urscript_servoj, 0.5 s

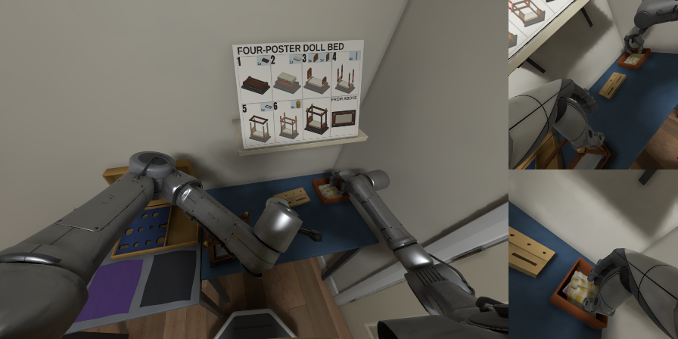R joints 13 37 -9 90 35 -55 5, 653 -457 98, 8 0 -100, 99 12 8, 33, tips 15 26 134, 26 75 135, 7 75 135, -11 43 71. L joints 72 17 -94 133 30 -105 117, 402 -105 257, 0 0 -100, -98 20 0, 46, tips 13 -20 134, 25 -82 135, 7 -82 135, -11 -43 72. Torso joints 862. Base. Head -4 45. Camera 137 -8 783, 70 -5 -71, -7 -100 0
servoj([0.2273, 0.6454, -0.1519, 1.5623, 0.6041, -0.9622, 0.0808]) # right
rq_move(175) # right
set_thumb([0.015, 0.026, 0.134]) # right
set_index([0.026, 0.075, 0.135]) # right
set_middle([0.007, 0.075, 0.135]) # right
set_ring([-0.011, 0.043, 0.071]) # right
servoj([1.2541, 0.2887, -1.6330, 2.3155, 0.5227, -1.8376, 2.0418]) # left
rq_move(142) # left
set_thumb([0.013, -0.020, 0.134]) # left
set_index([0.025, -0.082, 0.135]) # left
set_middle([0.007, -0.082, 0.135]) # left
set_ring([-0.011, -0.043, 0.072]) # left
set_torso([0.862])
set_base([0.000, 0.000, 0.0000])
set_head([-0.0687, 0.7848])

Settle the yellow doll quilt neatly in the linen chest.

servoj([0.1308, 0.6884, -0.1276, 1.7464, 0.6191, -1.0998, 0.1481]) # right
rq_move(148) # right
set_thumb([0.014, 0.021, 0.134]) # right
set_index([0.026, 0.080, 0.135]) # right
set_middle([0.007, 0.080, 0.135]) # right
servoj([1.3375, 0.2803, -1.6326, 2.3627, 0.6042, -1.8497, 2.1205]) # left
rq_move(117) # left
set_thumb([0.013, -0.015, 0.134]) # left
set_index([0.025, -0.088, 0.135]) # left
set_middle([0.007, -0.086, 0.135]) # left
set_ring([-0.011, -0.043, 0.071]) # left
set_base([0.000, 0.000, -0.0005])
